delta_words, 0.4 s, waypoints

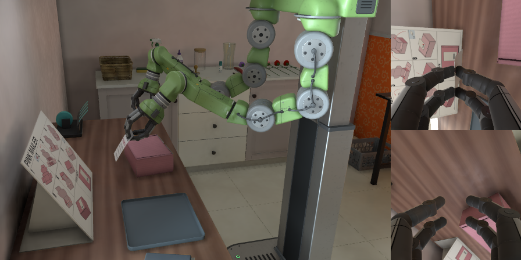R -229 520 1571, -30 94 -15, 91 24 -35, 30, tips 18 -23 146, 18 23 146, -18 23 147, -18 -23 147. L -221 493 1221, -67 71 -20, 69 70 20, 0, tips 19 4 146, 18 -7 145, -18 -6 145, -18 5 146. Base. Camera 1475, 1 36 93, 100 -2 0

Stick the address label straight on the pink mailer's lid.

R right 0t500500500i500500500m500500500r500500500 L right 20 down 2 away 101 ccw 3t500486492i500521488m500521489r500480489 B500500500
